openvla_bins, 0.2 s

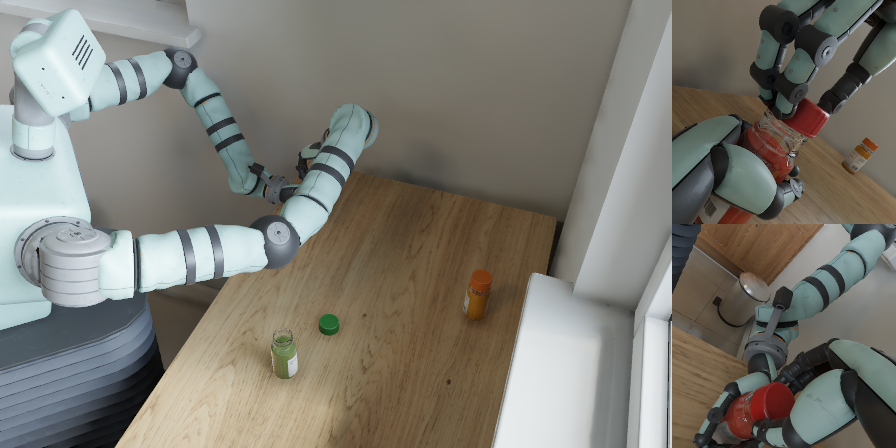R -46 -88 1416, 0 74 67, -74 -45 50, 31, tips 14 16 105, 18 60 105, 3 61 105. L -28 -20 1431, 47 69 -56, -88 32 -34, 0, tips 13 -32 101, 17 -47 102, 4 -37 100. Camera 997, 0 -74 -67

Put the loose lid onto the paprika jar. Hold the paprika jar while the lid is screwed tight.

127 129 128 128 127 128 52 128 128 128 128 128 128 128 128 128 128 128 128 128 128 128 0 128 128 128 128 128 128 128 128 128
